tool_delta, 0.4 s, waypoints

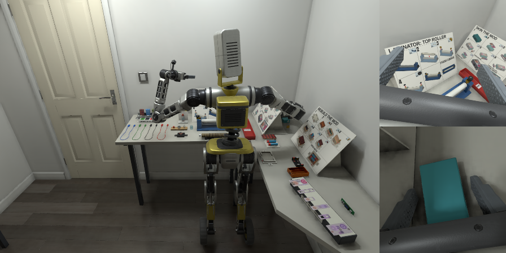R 791 845 1761, -8 75 65, 99 0 12, 79. L -33 394 1605, 69 23 68, 70 4 -72, 110. Base. Camera 868, -2 45 89, 100 4 0

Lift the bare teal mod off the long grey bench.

R500500500500500500464 L500500500 B500500500
